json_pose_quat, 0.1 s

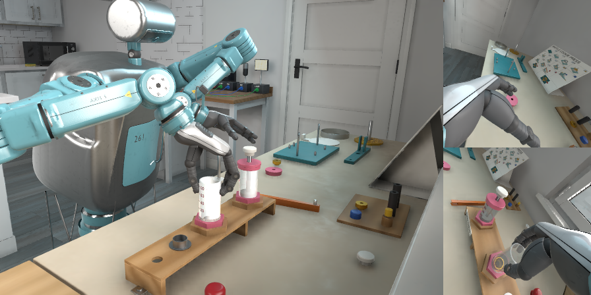R 504 -311 128, -1 0 -100, 95 31 -1, 36, tips 15 21 124, 24 72 125, 6 72 125. L 463 93 135, 84 -32 -43, -25 -94 22, 96, tips 15 12 123, 21 -106 124, 4 -106 125. Base. Camera 740 -943 400, -31 91 -27, 95 32 2
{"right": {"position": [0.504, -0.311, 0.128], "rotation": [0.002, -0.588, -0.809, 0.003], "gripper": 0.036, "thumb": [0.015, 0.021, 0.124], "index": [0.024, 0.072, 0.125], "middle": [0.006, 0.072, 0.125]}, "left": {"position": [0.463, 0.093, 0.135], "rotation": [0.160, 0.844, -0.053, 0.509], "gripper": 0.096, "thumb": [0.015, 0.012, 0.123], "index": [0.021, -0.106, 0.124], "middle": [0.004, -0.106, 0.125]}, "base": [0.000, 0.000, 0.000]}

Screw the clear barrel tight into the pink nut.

{"right": {"position": [0.504, -0.312, 0.127], "rotation": [0.003, -0.749, -0.662, 0.003], "gripper": 0.022, "thumb": [0.017, 0.042, 0.119], "index": [0.023, 0.062, 0.123], "middle": [0.006, 0.063, 0.123]}, "left": {"position": [0.464, 0.093, 0.135]}}
